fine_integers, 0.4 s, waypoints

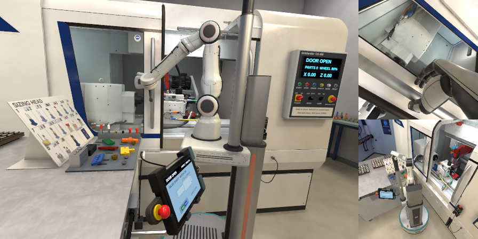R 485 -329 1259, -20 -98 -1, 98 -20 0, 52, tips 20 21 179, 30 95 178, 6 95 178, -18 95 173, -39 97 154. Base. Camera 101 945 1273, 12 -97 -20, -99 -13 4
48528,-32943,125945,13595,11122,-13523,5246,1980,2083,17876,2966,9456,17831,559,9463,17820,-1752,9505,17279,-3854,9748,15447,0,0,0

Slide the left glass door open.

58568,-30162,126069,12419,11874,-12395,2290,2285,5286,17272,2968,9398,17817,561,9484,17828,-1755,9503,17283,-3851,9754,15443,-82,-5,1
